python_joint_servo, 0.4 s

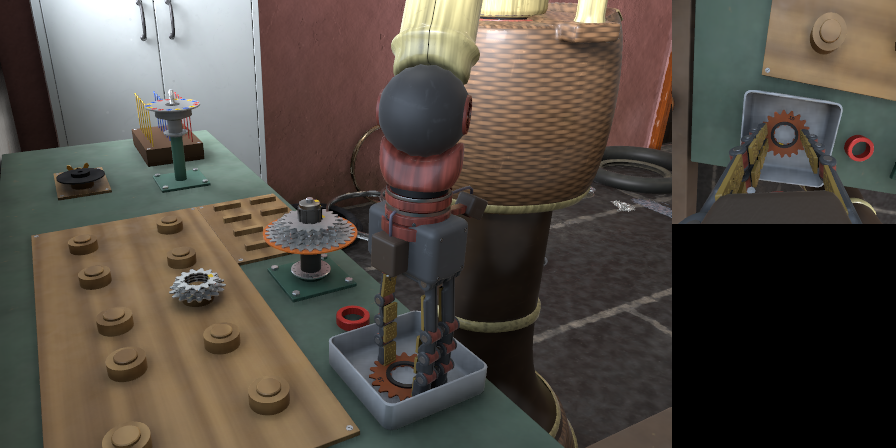R joints -59 55 31 59 0 34 30, 380 590 20, 0 0 -100, 49 -87 0, 52. Torso joints 393. Camera 554 1088 421, -17 -90 -41, -98 18 0
arm.servo_j([-1.036, 0.965, 0.536, 1.037, -0.001, 0.598, 0.529])
arm.gripper.move(0.052)
torso.move(0.393)

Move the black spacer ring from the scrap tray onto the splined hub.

arm.servo_j([-1.036, 0.974, 0.534, 1.030, 0.000, 0.600, 0.528])
arm.gripper.move(0.043)
